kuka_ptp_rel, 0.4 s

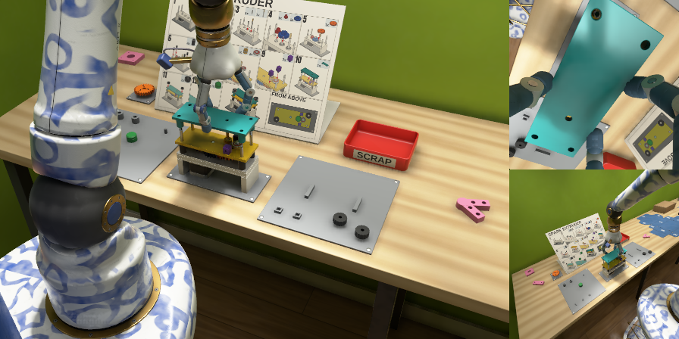R joints 6 16 3 112 -1 50 5, 471 -21 146, 2 0 -100, 99 -12 2, 68, tips 0 -49 146, 34 19 146, -33 20 146. Torso joints 503. Base. Camera -343 -363 694, 75 25 -62, 31 -95 -1

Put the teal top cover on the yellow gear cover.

PTP_REL {A1 0.03, A2 1.13, A3 -0.02, A4 0.01, A5 0.05, A6 -0.63, A7 -0.05}
GRIP(52.6)
